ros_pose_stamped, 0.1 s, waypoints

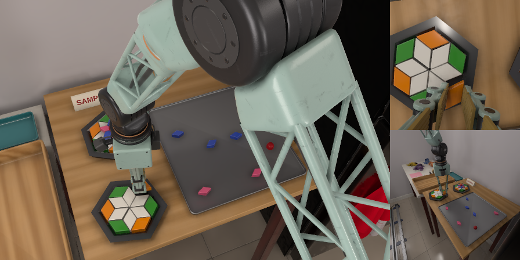R 715 223 68, 0 0 -100, 96 -27 1, 26. Camera 184 319 1026, 53 -25 -81, -38 -92 4
pose: {position: {x: 0.7146, y: 0.2233, z: 0.0677}, orientation: {x: 0.796, y: 0.606, z: 0.001, w: 0.003}}
gripper: {position: 0.0255}

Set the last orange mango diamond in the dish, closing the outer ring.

pose: {position: {x: 0.7120, y: 0.2222, z: 0.0597}, orientation: {x: 0.793, y: 0.609, z: -0.002, w: 0.001}}
gripper: {position: 0.0243}
